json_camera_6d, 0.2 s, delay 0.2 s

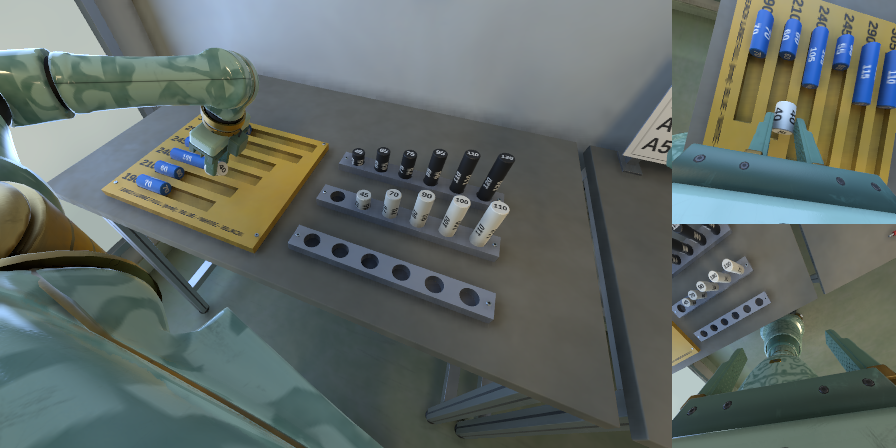R 271 -18 154, 0 62 79, 79 48 -38, 110. L -246 -125 589, -41 42 81, 39 -72 57, 29. Base. Head 38 52. Camera 465, 0 -62 -79
{"right": {"position": [0.271, -0.018, 0.154], "rotation": [0.614, -0.621, 0.487, 0.789, 0.484, -0.379], "gripper": 0.110}, "left": {"position": [-0.246, -0.125, 0.589], "rotation": [-0.824, -0.552, -0.131, 0.392, -0.721, 0.572], "gripper": 0.029}, "base": [0.000, 0.000, 0.000], "head": [0.661, 0.906]}

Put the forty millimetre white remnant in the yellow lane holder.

{"right": {"position": [0.271, -0.018, 0.154], "rotation": [0.614, -0.621, 0.487, 0.789, 0.484, -0.378], "gripper": 0.110}, "left": {"position": [-0.295, -0.124, 0.602], "rotation": [-0.676, -0.651, -0.344, 0.396, -0.715, 0.576], "gripper": 0.000}, "base": [0.000, 0.000, 0.000], "head": [0.660, 0.906]}
